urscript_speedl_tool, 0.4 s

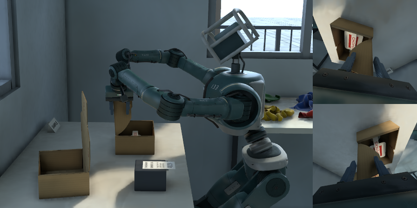R -153 477 2188, -1 89 -45, 100 -1 -5, 53. L -146 478 1942, -2 89 45, -100 2 -8, 53. Base. Camera 668, 0 22 97, 100 -1 0

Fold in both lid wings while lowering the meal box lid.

speedl(in_tool([-0.004, -0.006, 0.002, 0.01, 0.00, 0.02]), a=5) # right
rq_move(174) # right
speedl(in_tool([-0.004, 0.005, 0.003, 0.00, 0.00, -0.02]), a=5) # left
rq_move(174) # left
set_base([0.000, 0.000, 0.000])
